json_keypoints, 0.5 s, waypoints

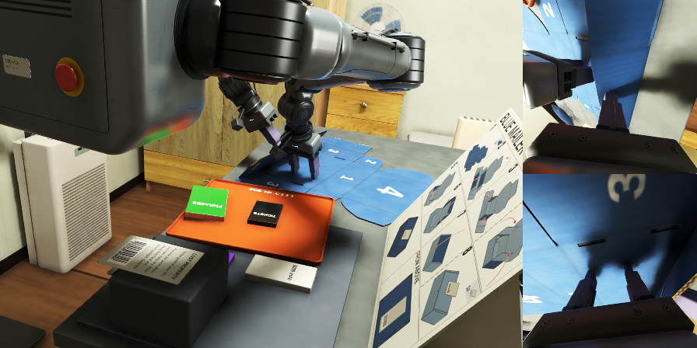R 603 -133 945, 42 -6 -91, 14 99 0, 50. L 625 -41 992, 29 -57 -77, 33 81 -48, 0. Base. Camera -491 -507 1403, 84 39 -38, 44 -89 7
{"right": {"points": [552.4, -125.7, 1053.7, 598.0, -167.5, 945.1, 607.6, -98.1, 945.0]}, "left": {"points": [590.6, 27.3, 1084.2, 628.4, -32.9, 987.0, 621.8, -49.2, 996.6]}, "base": [0.0, 0.0, 0.000]}

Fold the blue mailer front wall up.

{"right": {"points": [551.9, -125.6, 1042.9, 597.6, -167.3, 934.3, 607.0, -97.6, 934.3]}, "left": {"points": [588.3, 23.1, 1075.0, 625.8, -36.8, 977.5, 619.2, -53.1, 987.1]}, "base": [0.0, 0.1, 0.001]}
